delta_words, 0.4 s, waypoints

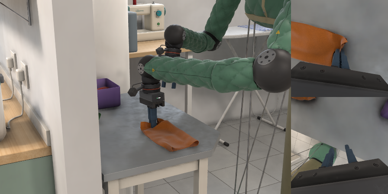R 89 467 1674, -13 96 -24, -88 0 48, 35. L 18 544 1425, 4 99 -10, -44 10 89, 3. Base. Camera 560, 0 30 96, 100 2 0

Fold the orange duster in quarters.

R right 0 L right 2 down 2 near 1 tipaway 0 close 3 B500500500
